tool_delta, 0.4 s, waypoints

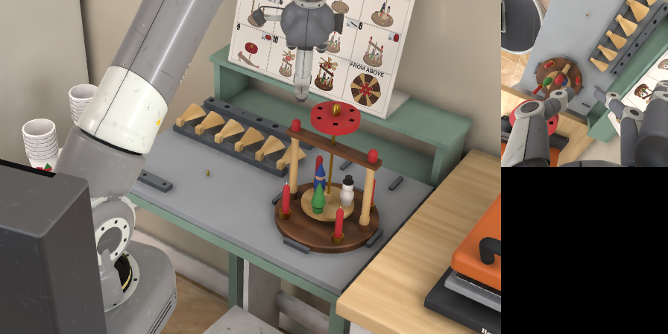R 114 820 1399, -2 100 5, 11 -5 99, 34, tips 0 -30 175, 30 123 159, 0 28 178, -30 121 160. Camera 1095, 1 59 81, 100 -2 0

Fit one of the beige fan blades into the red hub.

R514528559501506450499t500500500i500502498m500499500r500503497
